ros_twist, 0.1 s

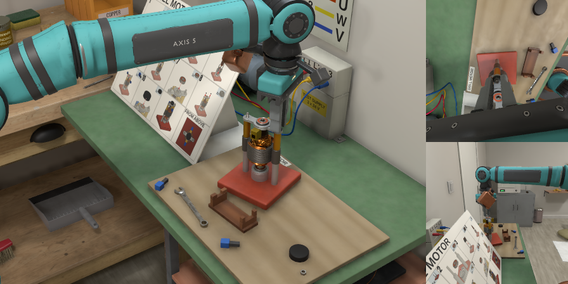R 712 -54 182, 0 0 -100, -79 -61 0, 15. Camera 175 -961 853, 33 76 -56, 92 -40 0

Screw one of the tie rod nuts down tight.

twist: {linear: {x: 0.000, y: 0.000, z: 0.000}, angular: {x: 0.00, y: 0.00, z: 0.00}}
gripper: {position: 0.000}
